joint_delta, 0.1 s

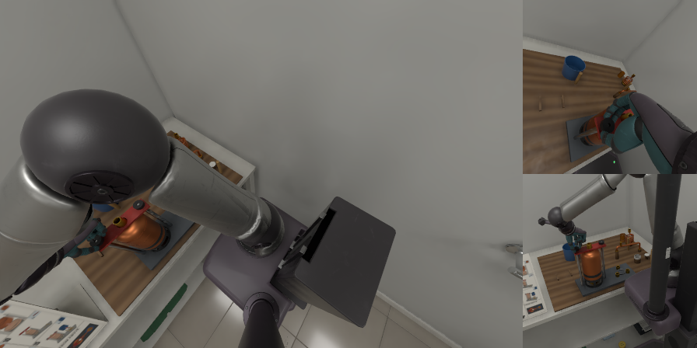R joints -45 22 12 99 -43 71 118, 404 287 1027, 0 1 -100, 73 -68 -1, 21, tips 15 29 124, 24 65 125, 6 65 124, -10 42 56, -22 41 51. Torso joints 679. Base. Camera -20 101 1548, 30 -42 -86, -81 -58 0

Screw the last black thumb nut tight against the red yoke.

R478600452345638705719485t504525491i498487496m500489496r500500500l501499501 B500500500
